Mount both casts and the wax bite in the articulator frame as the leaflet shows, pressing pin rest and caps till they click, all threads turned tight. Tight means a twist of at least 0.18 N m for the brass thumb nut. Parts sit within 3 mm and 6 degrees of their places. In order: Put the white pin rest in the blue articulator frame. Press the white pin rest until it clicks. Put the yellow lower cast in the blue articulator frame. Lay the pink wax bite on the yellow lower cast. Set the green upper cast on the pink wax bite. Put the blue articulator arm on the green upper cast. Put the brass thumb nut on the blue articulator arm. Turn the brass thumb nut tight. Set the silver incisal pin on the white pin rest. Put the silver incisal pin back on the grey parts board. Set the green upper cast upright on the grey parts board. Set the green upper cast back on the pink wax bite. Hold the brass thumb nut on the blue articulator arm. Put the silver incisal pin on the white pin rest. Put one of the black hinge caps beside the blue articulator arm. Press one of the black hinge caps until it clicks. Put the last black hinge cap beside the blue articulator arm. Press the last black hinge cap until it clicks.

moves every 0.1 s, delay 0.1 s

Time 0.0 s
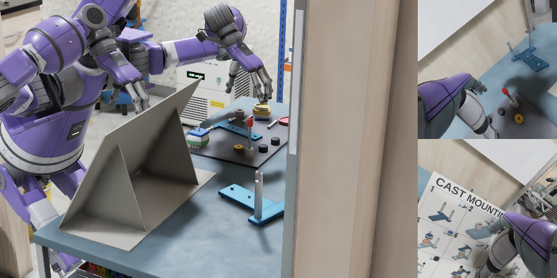C524 R453643626500600500576500435096t515488623i521606624m504606625r487607622e383619590 L526657686500600500424500565096t515512623i521394624m504394625r487393622e517644768

hold
R500498500 L500498500
R500493500e507502498 L500493500e501500496
R499486501e511499497 L499485500e502496494
R500480500e511493498 L500480500e501490494
R500475500e509487500 L500474500e501485494
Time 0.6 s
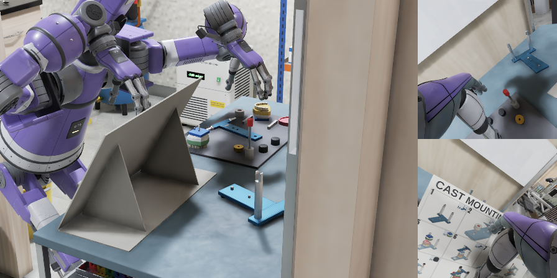C524 R452639626500600500576500435096t515488623i521606624m504606625r487607622e387618589 L526652686500600500424500565096t515512623i521394624m504394625r487393622e517642766

R500470500e509484502 L500470500e501483492
R500469500e508483502 L500469500500500499500e501482491
R500473501499500499500e505482502 L500473500e500482494
R500475500e503482502 L500475500e500482495
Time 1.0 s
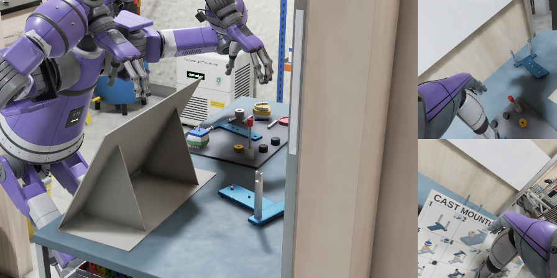C524 R452627626500600500576500435096t515488623i521606624m504606625r487607622e390611590 L526640686501600500424501565096t515512623i521394624m504394625r487393622e517634763

R500478500e502483502 L500478500e499483496
R500477500e503482502 L500477500e499482496
R500478500e501482502 L500478500e499482498
R500480500e501483502 L500480500e499483498
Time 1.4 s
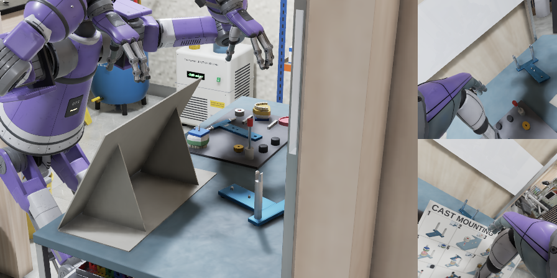C524 R452617626501600499576499435096t515488623i521606624m504606625r487607622e390603591 L526631686501600500424501565096t515512623i521394624m504394625r488393622e517627761

R500481500e501484502 L500481500e499485497
R500479500e501483502 L500479500e498484497
R500479500e501482502 L500479500e498483497
R500481500e500483502 L500481500e497482499
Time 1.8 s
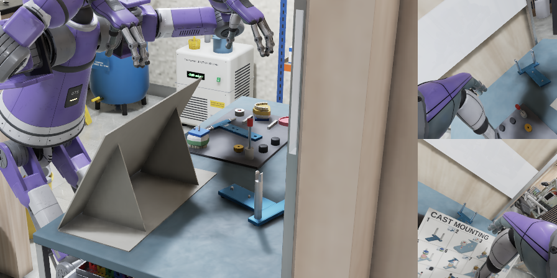C524 R452609626501600499576499435096t515488623i521606624m504606625r487607622e391596592 L526622686501600500424501565096t515512623i521394624m504394625r488393622e516620760

R501487499501500501500e499487501 L500487500e496486500
L500494499500500501500e498495498
L501500499e499500497
R500502500 Le501504496
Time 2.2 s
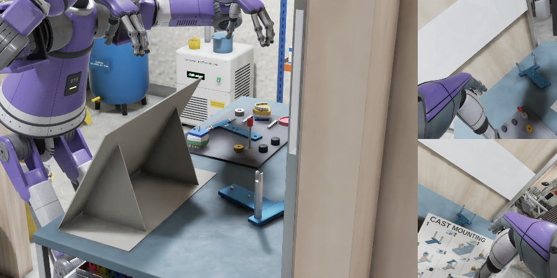C524 R453604626500600500576500435096t515488623i521606624m504606625r487607622e390593592 L526617686500600500424501565096t515512623i521394624m504394625r487393622e515616760

hold
hold
R499498499
R494500493500502500500e488495500
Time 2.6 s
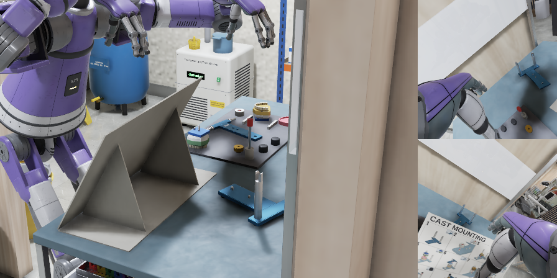C524 R453605626500600500576500435096t515488623i521606624m504606625r487607622e391593592 L526618686500600500424500565096t515512623i521394624m504394625r487393622e516618759

R488500486500505500500e474492498
R479499478500508500500e462491498
R473499473500509500500e455492500
R471500472500510500500e453494502
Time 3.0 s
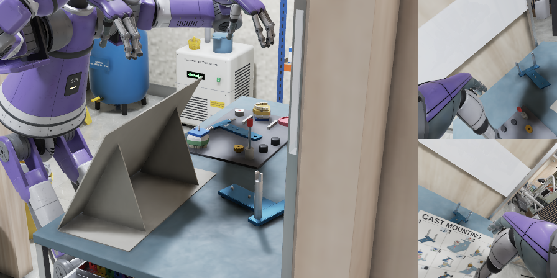C524 R446605619500600500571500429096t515488623i521606624m504606625r487607622e377591592 L526618686500600500424500565096t515512623i521394624m504394625r487393622e515618760

R473500475500509500500e458496504
R479499482500507500500e467496505
R485500487500505500500e476498504
R492499493e488498503
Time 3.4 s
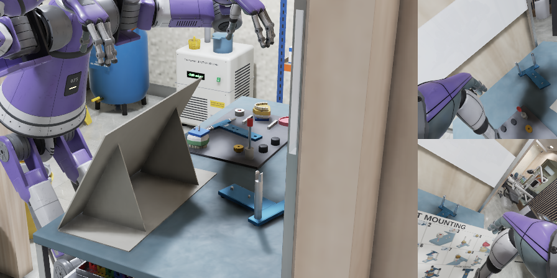C524 R436605610500600500562500422096t515488623i521606624m504606625r487607622e362589593 L526618686500600500424500565096t515512623i521394624m504394625r487393622e516618760

Re495499501
hold
hold
hold
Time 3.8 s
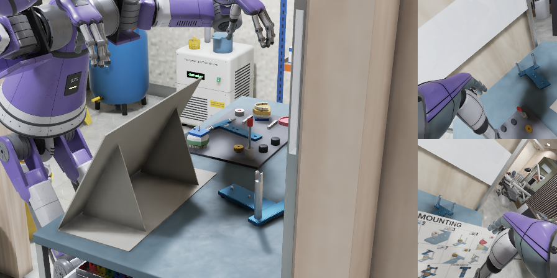C524 R435605609500600500561500421096t515488623i521606624m504606625r487607622e361589594 L526618686500600500424500565096t515512623i521394624m504394625r487393622e515618760

Lr500502500
Li501500500m501500500r500520501
Li502500500r501552487
Li502500500m502500500r502563457
Lr502543447
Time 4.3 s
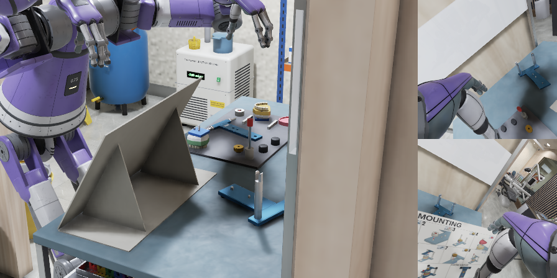C524 R435605609500600500561500421096t515488623i521606624m504606625r487607622e361589594 L526618686500600500424500565096t515512623i523395624m505394625r488445608e515617760

Lr502515460
Li501500500r501502486
Lr500500494
hold
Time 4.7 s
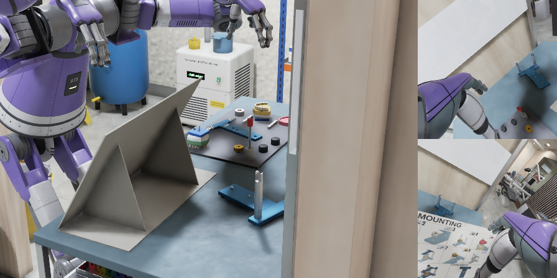C524 R435605609500600500561500421096t515488623i521606624m504606625r487607622e361589594 L526618686500600500424500565096t515512623i524395624m506394625r490461569e515617760

Lr500499497 B500500501
B501499503
B502499505
B502498506
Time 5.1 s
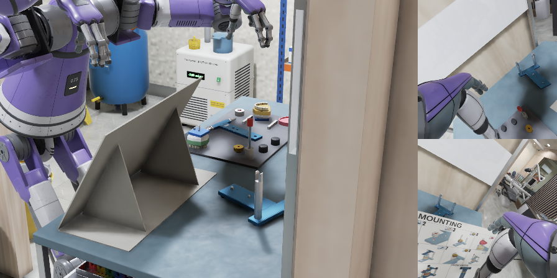C524 R436605609500600500562500421096t515488623i521606624m504606625r487607622e362589593 L526618687500600500423500564096t515512623i524395624m506394625r490460566e515617760

B503498508
B503497510
B504497512
B505496513
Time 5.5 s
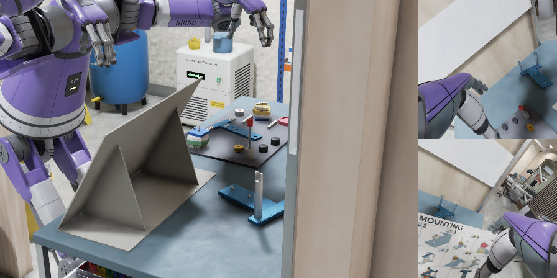C524 R439605609500600500564500423096t515488623i521606624m504606625r487607622e365589591 L527618688500600500422500562096t515512623i524395624m506394625r490460566e514617762

B505496514
B505496515
B506496516
B506496517
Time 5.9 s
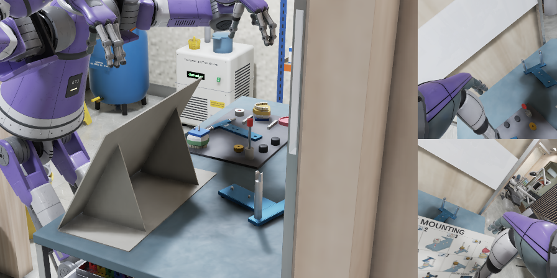C524 R444605608500600500567500426096t515488623i521606624m504606625r487607622e371589587 L529618691500600500419500559096t515512623i524395624m506394625r490460566e513617764

B506495518
B506495519
B507495519
B507495519
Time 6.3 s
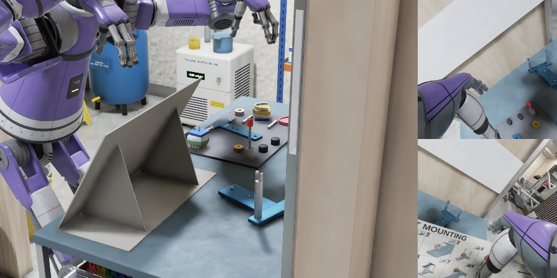C524 R450605607500600500571500429096t515488623i521606624m504606625r487607622e379589582 L531618695500600500416500554096t515512623i524395624m506394625r490460566e511617767

B507495518
B506495517
B506495517
B506496517
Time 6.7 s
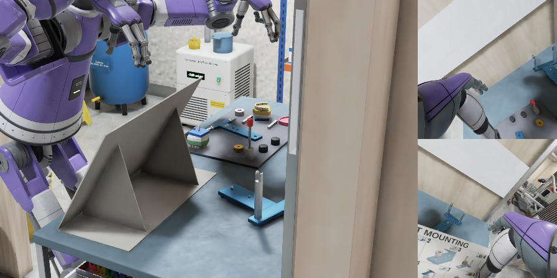C524 R456605607500600500574500433096t515488623i521606624m504606625r487607622e386589578 L532618699500600500413500550096t515512623i524395624m506394625r490460566e509617769

B505496516
B505496514
B504497513
B504497511
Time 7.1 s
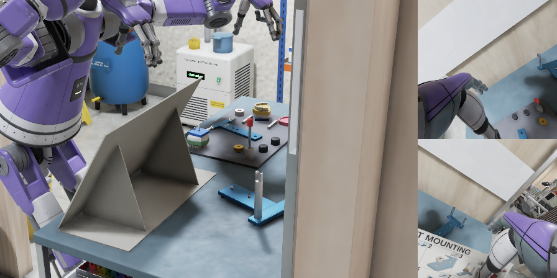C524 R461605607500600500577500436096t515488623i521606624m504606625r487607622e393589576 L533618702500600500411500546096t515512623i524395624m506394625r490460566e507617771

B504497510
B503498508
B502499506
B501499505
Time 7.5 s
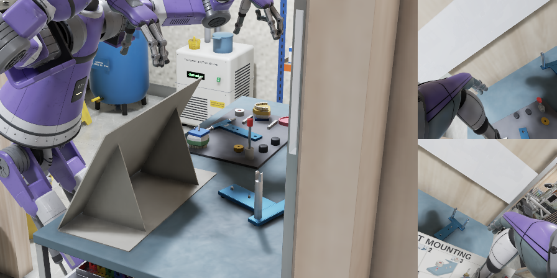C524 R464605607500600500579500438096t515488623i521606624m504606625r487607622e396589574 L534618704500600500410500544096t515512623i524395624m506394625r490460566e506617773

hold
hold
B501500501
hold
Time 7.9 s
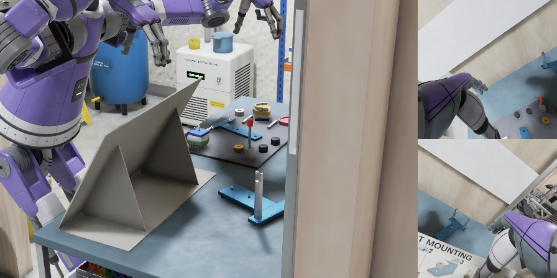C524 R465605607500600500579500439096t515488623i521606624m504606625r487607622e397589574 L534618704500600500410500544096t515512623i524395624m506394625r490460566e506617773

B501499503
B501499503
B501498504
B502498505
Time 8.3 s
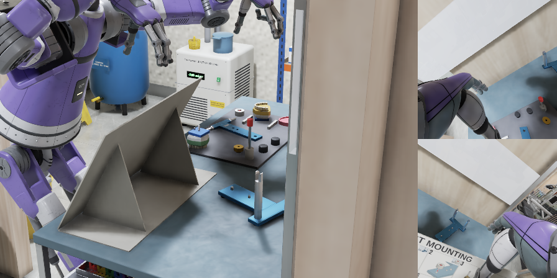C524 R466605607500600500579500439096t515488623i521606624m504606625r487607622e398589573 L534618705500600500410500543096t515512623i524395624m506394625r490460566e505617773

B502498506
B503499507
B502499507
B503498507
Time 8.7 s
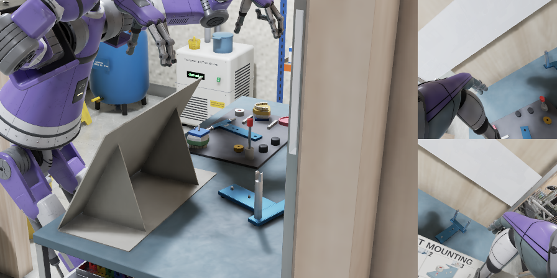C524 R468605607500600500581500441096t515488623i521606624m504606625r487607622e401589572 L535618706500600500409500541096t515512623i524395624m506394625r490460566e504617774

B503497508
B503497509
B503498509
B503498509
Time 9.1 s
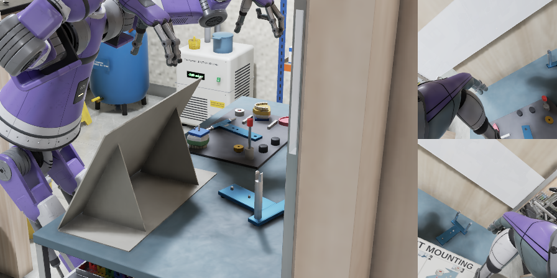C524 R471605607500600500582500443096t515488623i521606624m504606625r487607622e404589571 L535618708500600500408500539096t515512623i524395624m506394625r490460566e504617775

B503498509
B503497509
B503497509
B503497509
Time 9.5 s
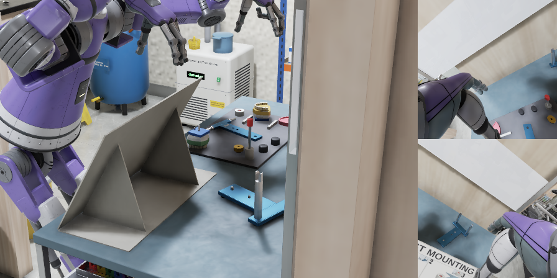C524 R474605608500600500583500445096t515488623i521606624m504606625r487607622e409589569 L536618710500600500407500537096t515512623i524395624m506394625r490460566e502617776

B500500498
hold
hold
hold
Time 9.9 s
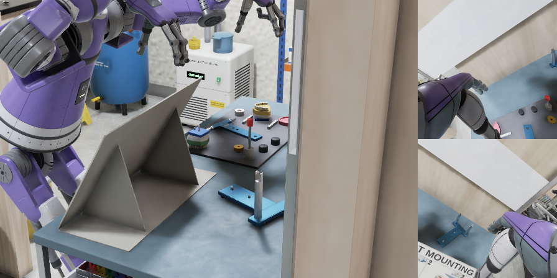C524 R474605608500600500583500445096t515488623i521606624m504606625r487607622e408589569 L536618710500600500407500537096t515512623i524395624m506394625r490460566e502617776

hold
hold
hold
hold
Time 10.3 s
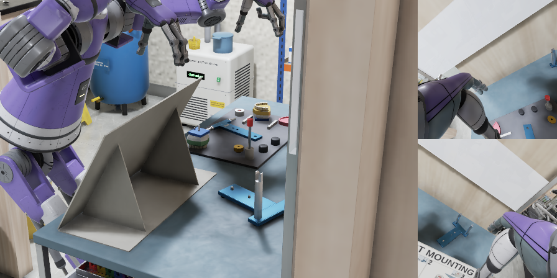C524 R474605608500600500583500445096t515488623i521606624m504606625r487607622e409589569 L536618710500600500407500537096t515512623i524395624m506394625r490460566e502617776

hold
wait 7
B499501497
B498502493
B497503491
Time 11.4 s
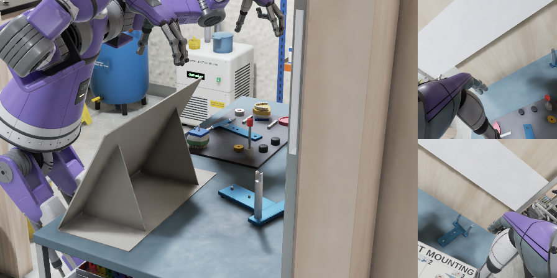C524 R474605608500600500583500444096t515488623i521606624m504606625r487607622e408589569 L536618709500600500407500537096t515512623i524395624m506394625r490460566e502617776

B497502492
L500499501500501500500t500497501i500506501m500503500 B501499501
L499493504500508500500t500492501i500512501m500508500e495495509
L500488508500515500500t500488501i500514501m500512500e490489516
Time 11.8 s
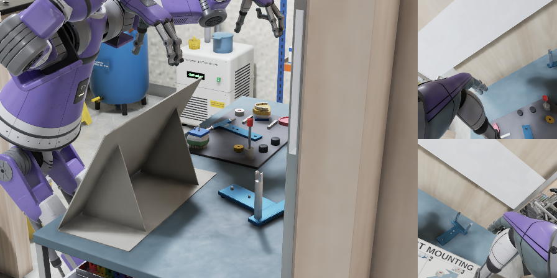C524 R472605608500600500582500443096t515488623i521606624m504606625r487607622e407589570 L535618709500600500408500540096t515511623i524398625m506395625r490460566e502617776

L499491513500523500500t500489500i500512500m500512500e485492521
L496496519500529500500t500489500i500511500m500512500e483500522
L496499520500532500500t500487500i500511500m500512500
L497500518500532500500t500486500i500511500m500512500
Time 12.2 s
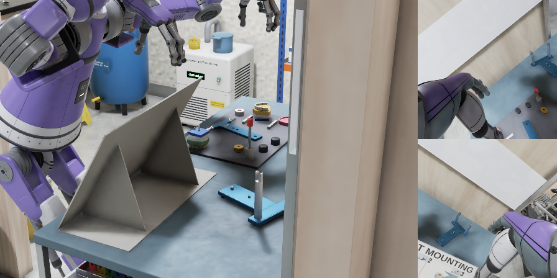C524 R472605607500600500583500444096t515488623i521606624m504606625r487607622e407589570 L535615715500600500427500569069t515496624i524415626m506411625r490460566e496615785

L497500517500532500500t500488500i500505500m500512500
L497500519500532500500t500496500i500504500m500505500
L497500520500532500500t500497500i500502500m500504500
L497501519500532500500t500498500i500503500
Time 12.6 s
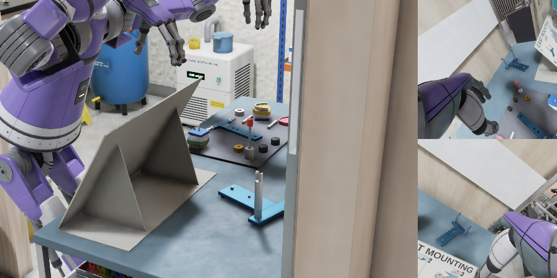C524 R472605607500600500583500443096t515488623i521606624m504606625r487607622e407589570 L534614722500600500464500593047t515484624i524423626m506422625r490460566e494616787

L497501518500532500500t501484498i499509499m500509498r500500498
L497501518501532500500t500498500i500502500m500501500r500501500e504495496
L497502518501532500500t500502500i500498500r500500501e502487499
L497504518501531500500t499507501r500500501e500486501
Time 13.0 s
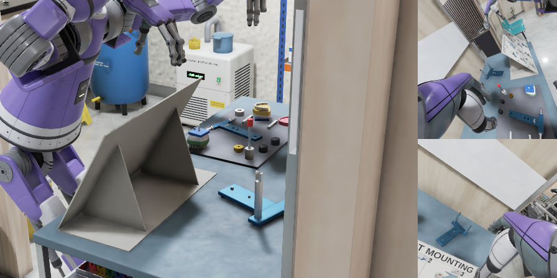C524 R472605607500600500583500444096t515488623i521606624m504606625r487607622e407589570 L532615730500600500509500600034t516477624i523428625m506427625r490460565e495615786

L497508518501531500500e501487500
L497512519500532500500e501487500
L497518518500530500500e498485503
L497523516500528500500e495481506
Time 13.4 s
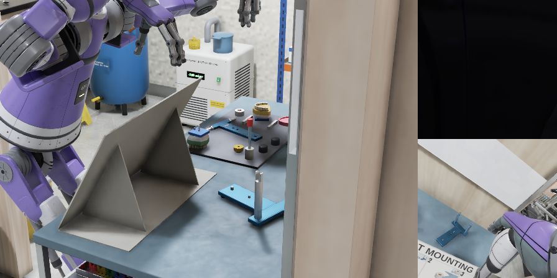C524 R472605607500600500583500443096t515488623i521606624m504606625r487607622e407589570 L531618737500600499551501586043t515482625i524424625m506425625r490460566e495609787

L497534515501526500500e493487507
L498545513501522500500e495501505
L499555509501515500500e494511506
L500559505500508500500
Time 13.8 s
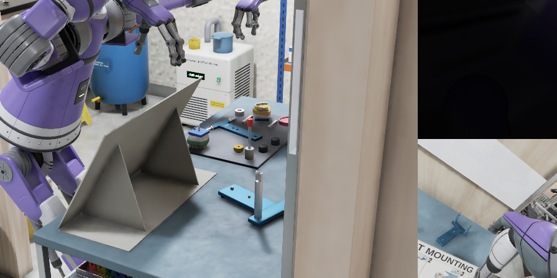C524 R472605607500600500582500443096t515488623i521606624m504606625r487607622e407589570 L530634743500600500577500564043t515482625i524424625m506425625r490460566e492608789

L500558501500503500500
L499557500
L500555500
L500556500
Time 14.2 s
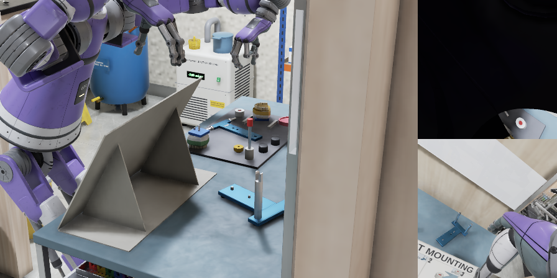C524 R472605607500600500583500443096t515488623i521606624m504606625r487607622e407589570 L530658744499600500580500560043t515482625i524424625m506425625r490460566e490614791

L500546500
L500535500
L500520500
L500509500
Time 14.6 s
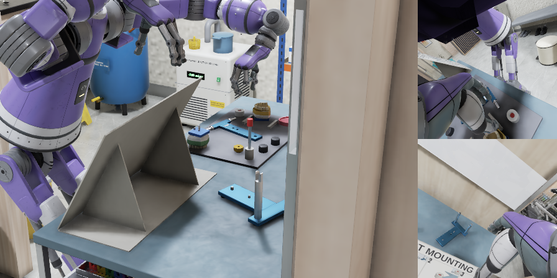C524 R472605607500600500583500443096t515488623i521606624m504606625r487607622e407589570 L530675744499600500580500560043t515482625i524424625m506425625r490460566e491618790

hold
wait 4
L500500501
hold
hold
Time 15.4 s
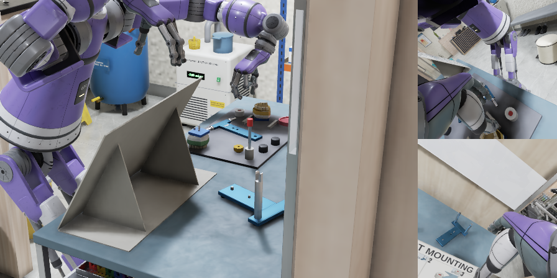C524 R472605607500600500583500443096t515488623i521606624m504606625r487607622e407589570 L530676744500600500580500560043t515482625i524424625m506425625r490460566e490618791

hold
L497510504
L494521509e495500504
L492531513
